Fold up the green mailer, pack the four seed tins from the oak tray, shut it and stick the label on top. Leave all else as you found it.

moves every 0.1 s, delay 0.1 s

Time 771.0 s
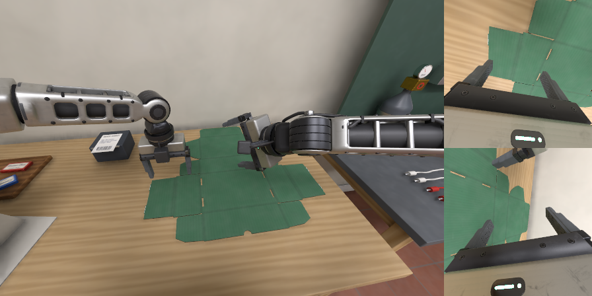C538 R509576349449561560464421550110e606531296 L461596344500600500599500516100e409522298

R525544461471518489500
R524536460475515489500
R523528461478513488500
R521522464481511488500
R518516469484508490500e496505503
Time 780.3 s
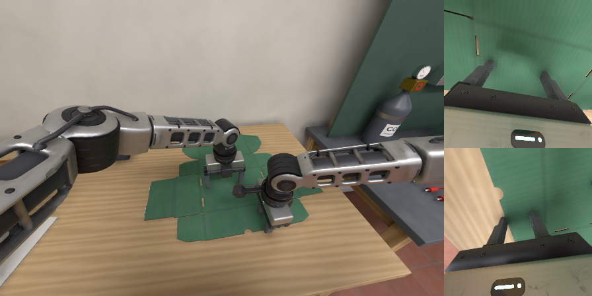C538 R531617319499600507482493598048e598540302 L502617351500600501598500517100e448538309

R498495509
R498494509
R498493509
R497493509
R497493510
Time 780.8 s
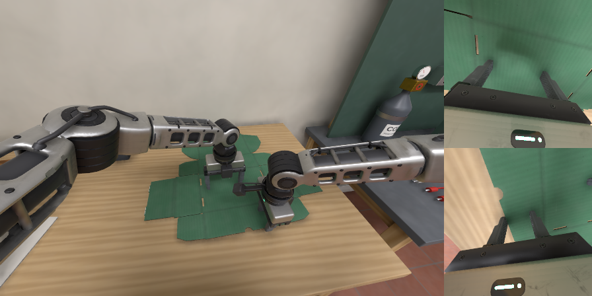C538 R531615320499600508482492598048e599539302 L502617351500600501598500517100e448538309

R497492510
R497492511
R497492511
R497492511
R497491512
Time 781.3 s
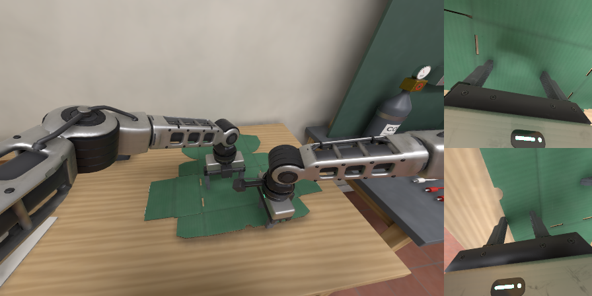C538 R531612321499600508481492598048e599538302 L502617351500600501598500517100e448538309

R497491513
R497491513
R499494506
R499493506
R499494506
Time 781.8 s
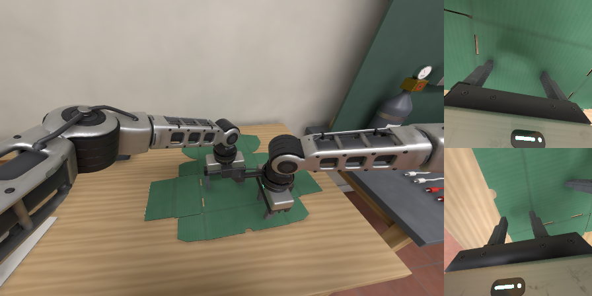C538 R530607324498599510482490598046e599536302 L502617351500600501598500517100e448538309

R499494507
R499494507
R499497505
hold
hold
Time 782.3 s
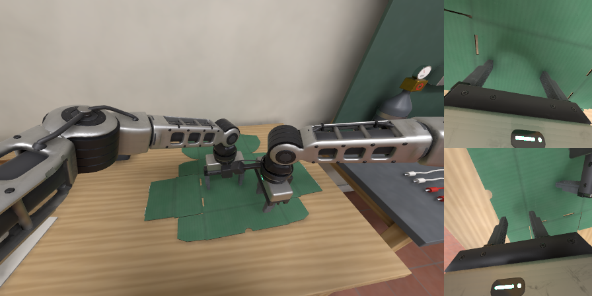C538 R529605327498599510482489598046e598535303 L502617351500600501598500517100e448538309

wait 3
R501501501
hold
hold
R500501500
hold
R501502498
